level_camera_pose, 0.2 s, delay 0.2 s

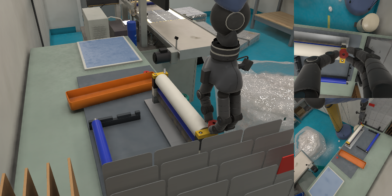R 162 411 525, 0 100 0, 37 0 -93, 19, tips 0 -22 176, 15 19 178, -15 19 177. Base. Camera 1442, -1 54 84, 100 2 0
R540603381500600500537500407019t500500500i500500500m500500500 B500500500

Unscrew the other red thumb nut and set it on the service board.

R540603381500600500591500460004t500511496i500492497m500492497
